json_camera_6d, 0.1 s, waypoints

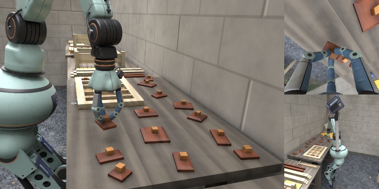R -114 67 735, -5 95 31, 59 27 -76, 13, tips 0 -10 144, 15 7 145, -15 7 145. Base. Camera 388, 4 -95 -32
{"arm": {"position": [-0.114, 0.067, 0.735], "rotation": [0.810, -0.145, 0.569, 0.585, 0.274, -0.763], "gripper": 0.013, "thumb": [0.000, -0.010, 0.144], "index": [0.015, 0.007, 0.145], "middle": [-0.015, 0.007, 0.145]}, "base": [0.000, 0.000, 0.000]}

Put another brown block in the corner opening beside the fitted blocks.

{"arm": {"position": [-0.120, 0.043, 0.805], "rotation": [0.778, -0.154, 0.609, 0.627, 0.260, -0.735], "gripper": 0.000, "thumb": [0.000, -0.001, 0.139], "index": [-0.006, 0.002, 0.134], "middle": [0.005, 0.002, 0.134]}, "base": [0.000, 0.000, 0.000]}
